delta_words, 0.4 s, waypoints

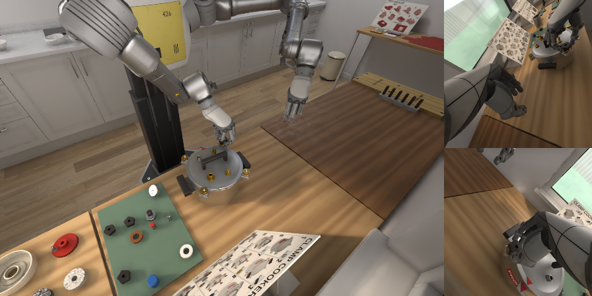R 16 546 594, 0 100 2, 79 1 -61, 25, tips 15 29 134, 27 70 135, 7 70 135, -11 47 60. L 268 471 655, 0 100 0, 30 0 96, 32, tips 15 -27 135, 26 -74 136, 7 -75 136, -11 -43 71. Base. Camera 703, 1 71 71, 100 -2 0

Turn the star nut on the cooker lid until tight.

R right 1 up 1 away 1 tipnear 1 cw 17 open 1i500501500m499500500r500499500 L right 0 close 1t500500500m500500500r500500500 B500500500
